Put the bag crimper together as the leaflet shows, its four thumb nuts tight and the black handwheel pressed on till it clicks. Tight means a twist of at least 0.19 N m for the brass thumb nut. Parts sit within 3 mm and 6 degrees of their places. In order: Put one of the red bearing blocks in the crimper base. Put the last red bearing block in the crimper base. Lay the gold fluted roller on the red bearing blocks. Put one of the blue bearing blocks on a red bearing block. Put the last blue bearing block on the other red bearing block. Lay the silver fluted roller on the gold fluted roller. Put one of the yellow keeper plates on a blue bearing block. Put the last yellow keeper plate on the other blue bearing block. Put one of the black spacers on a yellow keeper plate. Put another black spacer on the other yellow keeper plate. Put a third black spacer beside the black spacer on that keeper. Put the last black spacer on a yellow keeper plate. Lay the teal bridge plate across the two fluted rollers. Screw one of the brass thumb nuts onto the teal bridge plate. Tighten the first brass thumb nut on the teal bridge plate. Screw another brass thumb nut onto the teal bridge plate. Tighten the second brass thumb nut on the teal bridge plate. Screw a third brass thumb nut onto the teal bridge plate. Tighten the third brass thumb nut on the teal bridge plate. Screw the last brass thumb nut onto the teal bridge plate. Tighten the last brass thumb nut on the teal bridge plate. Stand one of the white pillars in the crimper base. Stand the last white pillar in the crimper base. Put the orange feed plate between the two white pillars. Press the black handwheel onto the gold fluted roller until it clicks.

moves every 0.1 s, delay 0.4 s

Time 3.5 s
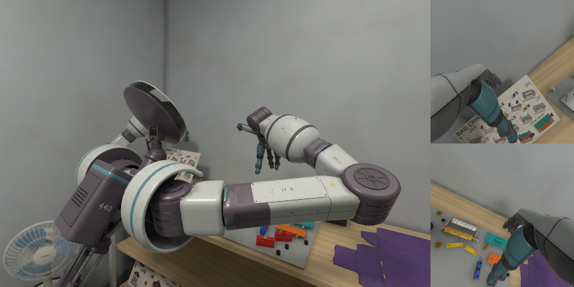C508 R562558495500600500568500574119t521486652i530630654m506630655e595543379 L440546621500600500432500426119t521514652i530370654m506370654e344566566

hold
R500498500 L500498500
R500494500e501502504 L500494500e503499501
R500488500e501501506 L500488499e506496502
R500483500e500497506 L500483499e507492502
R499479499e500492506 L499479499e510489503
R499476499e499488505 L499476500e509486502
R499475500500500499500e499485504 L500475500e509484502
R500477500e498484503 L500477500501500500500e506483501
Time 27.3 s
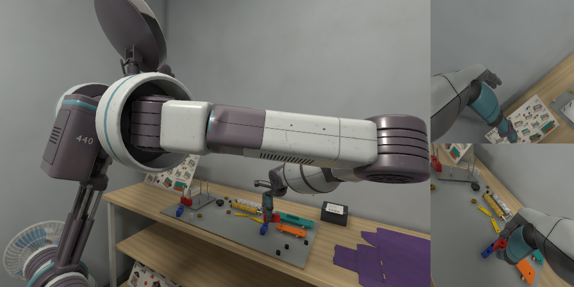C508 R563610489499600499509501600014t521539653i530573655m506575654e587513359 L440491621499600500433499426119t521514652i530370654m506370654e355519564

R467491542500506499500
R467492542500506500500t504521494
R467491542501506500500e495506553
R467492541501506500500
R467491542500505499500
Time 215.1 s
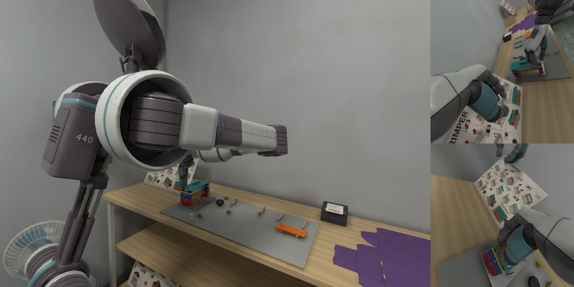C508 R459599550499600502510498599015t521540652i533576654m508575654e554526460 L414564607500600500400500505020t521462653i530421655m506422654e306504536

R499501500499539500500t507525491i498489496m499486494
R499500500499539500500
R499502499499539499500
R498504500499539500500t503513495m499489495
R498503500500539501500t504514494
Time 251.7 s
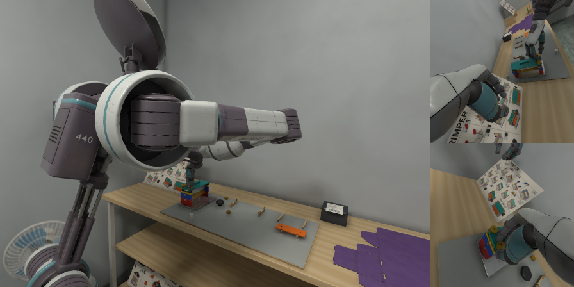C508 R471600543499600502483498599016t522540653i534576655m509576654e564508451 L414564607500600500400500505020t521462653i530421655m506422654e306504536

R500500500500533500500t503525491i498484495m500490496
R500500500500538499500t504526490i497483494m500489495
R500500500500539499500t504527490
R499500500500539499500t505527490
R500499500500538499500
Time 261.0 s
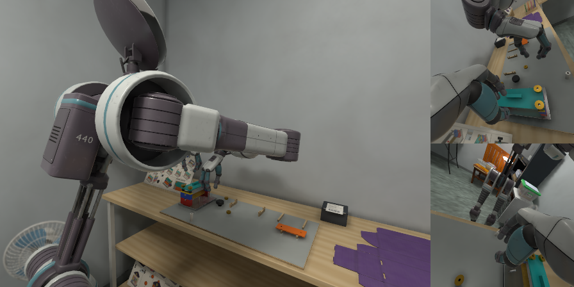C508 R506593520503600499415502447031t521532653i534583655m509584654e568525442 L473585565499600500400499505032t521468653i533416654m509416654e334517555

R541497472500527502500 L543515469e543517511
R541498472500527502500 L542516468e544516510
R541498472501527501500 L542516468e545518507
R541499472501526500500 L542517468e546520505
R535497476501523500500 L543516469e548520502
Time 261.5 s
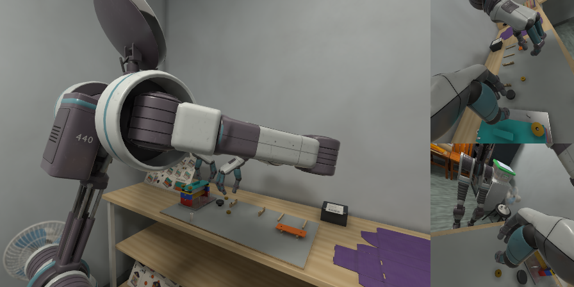C508 R526591507501600499401501489031t521532653i534583655m509584654e582526409 L494593550499600500400499505032t521468653i533416654m509416654e355526563

R526499481500517501500 L542519469e548521500
R515499490500510500500 L535527475e540523497
R506500497500504500500 L525539482e529525494
R501500500 L513541491
L504533497501500499500
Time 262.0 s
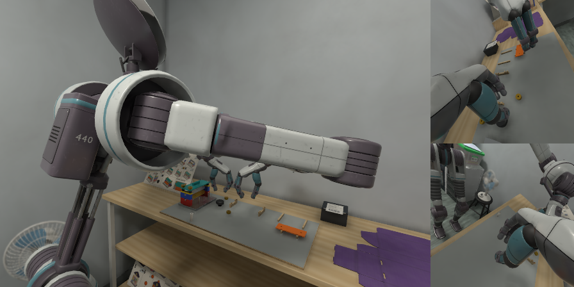C508 R545590494500600500405500532031t521532653i534583655m509584654e587524380 L516602534499600500400499505032t521468653i533416654m509416654e380536565

L499521500
L498509500
hold
hold
hold
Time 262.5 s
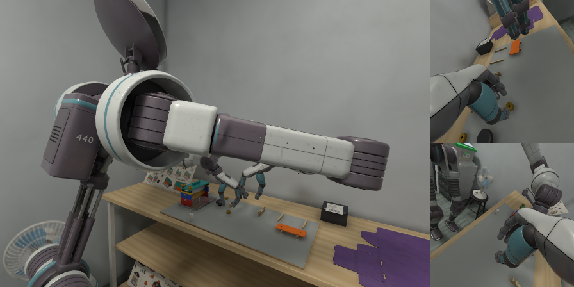C508 R547590493500600500406500535031t521532653i534583655m509584654e587523378 L523619529499600500400499505032t521468653i533416654m509416654e389546563

hold
hold
R500500501 L500500501
hold
hold
hold
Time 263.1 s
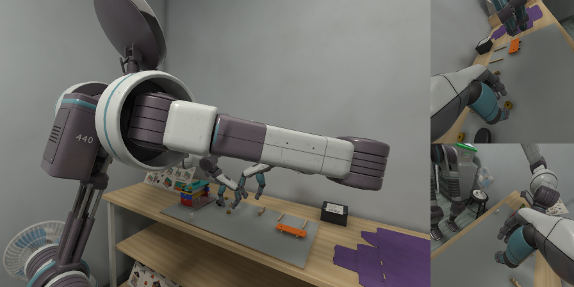C508 R547590493500600500406500535031t521532653i534583655m509584654e587523378 L523619529500600500400500505032t521468653i533416654m509416654e388547563

hold
L500502500
L500504500
L500506500
L500506500
L500505500
L500505500
L500505500
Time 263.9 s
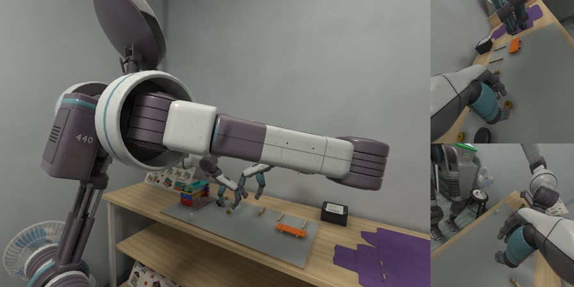C508 R547590493500600500406500535031t521532653i534583655m509584654e587523378 L523620529500600500400500505032t521468653i533416654m509416654e388547562

L500506499
L500505500
L500505500
L500505500
L500506500
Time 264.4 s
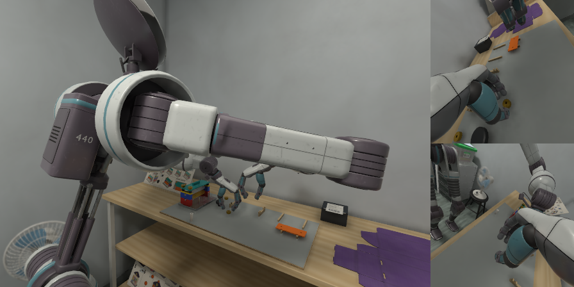C508 R547590493500600500406500535031t521532653i534583655m509584654e587523378 L523623529500600501400500505032t521468653i533416654m509416654e388549562

L500505500
L501505500
L501505500
L500505500
hold
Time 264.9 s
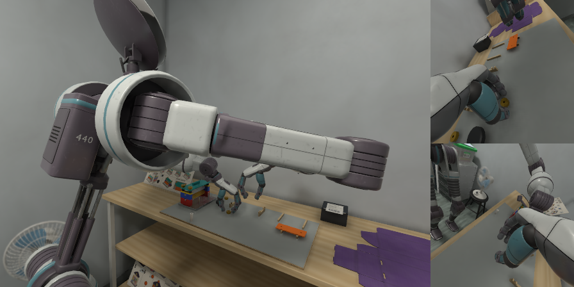C508 R547590493500600500406500535031t521532653i534583655m509584654e587523378 L523626529500600500400500505032t521468653i533416654m509416654e389550561

L500500500
hold
L500500500
hold
hold
hold
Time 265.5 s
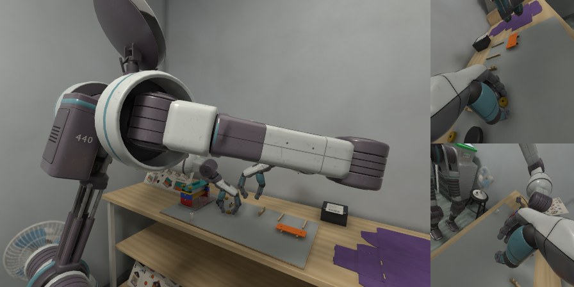C508 R547590493500600500406500535031t521532653i534583655m509584654e587524378 L523627529500600500400500505032t521468653i533416654m509416654e389551561

Lt500498500i500502500m500502500
Lt500496500i500504500m500504500
Li500504500
Lt500496500i500505500m500504500
Lt500496500i500505500m500504500
Li500505500
Lt500496500i500505500m501504500
Lt500501500i500499500m501504501
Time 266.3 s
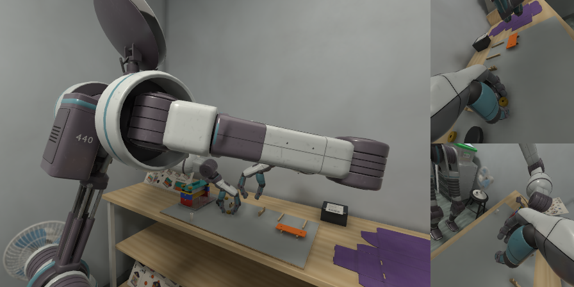C508 R547590493500600500406500535031t521532653i534583655m509584654e587523378 L523627529500600500400500505025t522465653i533420655m509420654e389551561

Lt500501500i500499500
Lt500499500i500502500m500499500
Lt500494499i500505499m499501499
Lt501490498i499506498m499503498
L499497502t501492498m500503499
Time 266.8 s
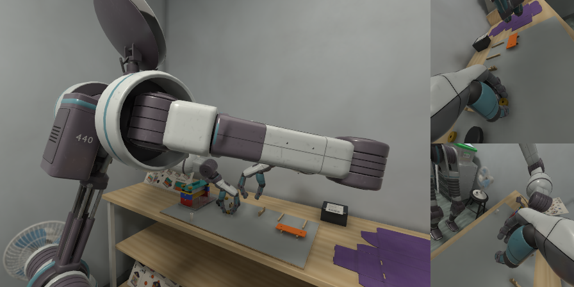C508 R547590493500600500406500535031t521532653i534583655m509584654e587523378 L523627529500600500400500505019t521463653i534423655m509425655e389551561

L496486505500499500500t501494498i499503499m500501499
L492476512500498500500t501493498i499504499
L486472523500496500500t501492498i499505499m500502499
L480473532499495500500
L477474537499495500500
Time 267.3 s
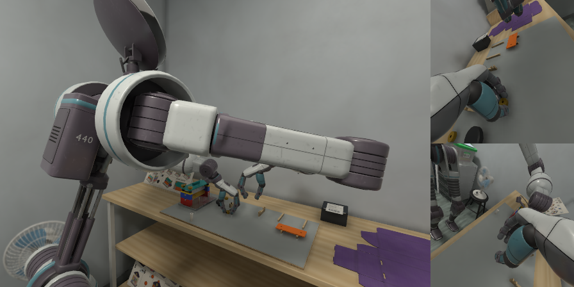C508 R547590493500600500406500535031t521532653i534583655m509584654e587524378 L523626530500600500400500505016t521461653i534424654m509426654e388550561

L477474538500495500500i499506498e472477505
L478475537500494500500e473477504
L478475536500494500500
L478474536500494500500
L477474537500494501500
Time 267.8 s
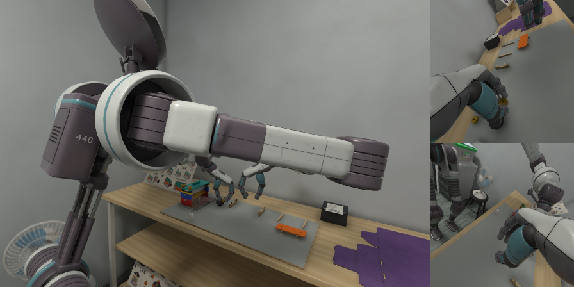C508 R547590493500600500406500535031t521532653i534583655m509584654e587524378 L514612544500600500400500497016t521461653i534424655m509425654e375540564

L477475538500495501500
L477477538500495500500
L477479538500494500500e479482498
L480487533500495500500
L487503522500497500500
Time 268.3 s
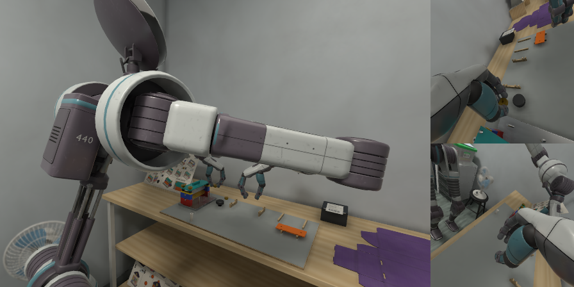C508 R547590493500600500406500535031t521532653i534583655m509584654e587524378 L501598565500600500401500486016t521461653i534425655m509426654e361530564

L494515509
L499512503t503493499
hold
hold
hold
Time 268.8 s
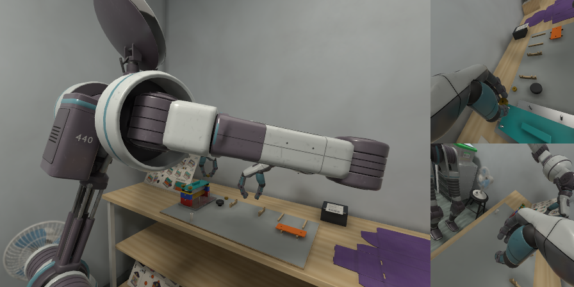C508 R547590493500600500406500535031t521532653i534583655m509584654e587524378 L492595579500600500402500479016t521461653i534425655m509426654e353526562

hold
hold
hold
L500500499
hold
